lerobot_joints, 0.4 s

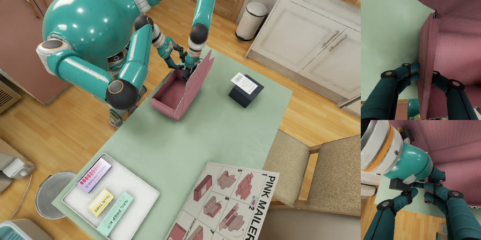R joints 129 36 -68 127 -119 90 29, 430 110 110, 57 36 -74, 13 -93 -35, 12, tips 0 -15 146, 12 14 146, -12 14 146. L joints 147 68 -109 115 -67 64 -20, 473 115 31, 1 -13 -99, 4 -99 13, 4, tips 0 13 144, 12 -8 145, -12 -9 145. Torso joints 304. Base. Camera 684 -423 717, -15 41 -90, 84 53 10
{"right_j1.pos": 129.1, "right_j2.pos": 35.9, "right_j3.pos": -68.3, "right_j4.pos": 126.6, "right_j5.pos": -119.1, "right_j6.pos": 89.8, "right_j7.pos": 28.5, "right_grip.pos": 9, "right_thumb_x.pos": 0.0, "right_thumb_y.pos": -14.8, "right_thumb_z.pos": 145.6, "right_index_x.pos": 11.5, "right_index_y.pos": 13.8, "right_index_z.pos": 146.3, "right_middle_x.pos": -11.5, "right_middle_y.pos": 13.9, "right_middle_z.pos": 146.2, "left_j1.pos": 147.3, "left_j2.pos": 68.3, "left_j3.pos": -109.1, "left_j4.pos": 115.2, "left_j5.pos": -67.2, "left_j6.pos": 63.9, "left_j7.pos": -19.7, "left_grip.pos": 3, "left_thumb_x.pos": 0.0, "left_thumb_y.pos": 12.5, "left_thumb_z.pos": 144.2, "left_index_x.pos": 11.5, "left_index_y.pos": -8.5, "left_index_z.pos": 145.2, "left_middle_x.pos": -11.5, "left_middle_y.pos": -8.7, "left_middle_z.pos": 145.0, "t1.pos": 303.6, "forward.pos": 0.0, "left.pos": 0.0, "turn_left.pos": 0.0}

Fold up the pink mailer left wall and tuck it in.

{"right_j1.pos": 128.2, "right_j2.pos": 34.7, "right_j3.pos": -69.6, "right_j4.pos": 125.2, "right_j5.pos": -121.0, "right_j6.pos": 89.3, "right_j7.pos": 28.6, "right_grip.pos": 10, "right_thumb_x.pos": 0.0, "right_thumb_y.pos": -15.1, "right_thumb_z.pos": 145.3, "right_index_x.pos": 11.5, "right_index_y.pos": 14.1, "right_index_z.pos": 146.4, "right_middle_x.pos": -11.5, "right_middle_y.pos": 14.3, "right_middle_z.pos": 146.4, "left_j1.pos": 147.3, "left_j2.pos": 68.3, "left_j3.pos": -109.1, "left_j4.pos": 115.1, "left_j5.pos": -67.1, "left_j6.pos": 63.9, "left_j7.pos": -19.8, "left_grip.pos": 0, "left_thumb_x.pos": 0.0, "left_thumb_y.pos": 6.7, "left_thumb_z.pos": 142.4, "left_index_x.pos": 11.5, "left_index_y.pos": -1.6, "left_index_z.pos": 142.3, "left_middle_x.pos": -11.5, "left_middle_y.pos": -0.8, "left_middle_z.pos": 141.2, "t1.pos": 303.6, "forward.pos": -0.1, "left.pos": 0.0, "turn_left.pos": 0.0}
